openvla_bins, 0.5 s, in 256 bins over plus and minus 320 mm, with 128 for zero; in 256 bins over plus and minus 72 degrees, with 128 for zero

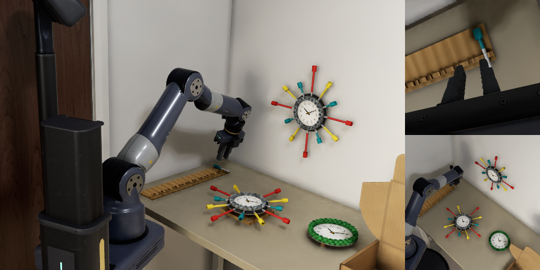R 79 84 2064, -26 80 55, 78 -16 60, 24. Camera 1607, 4 -95 -31

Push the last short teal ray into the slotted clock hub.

124 130 147 129 120 126 57
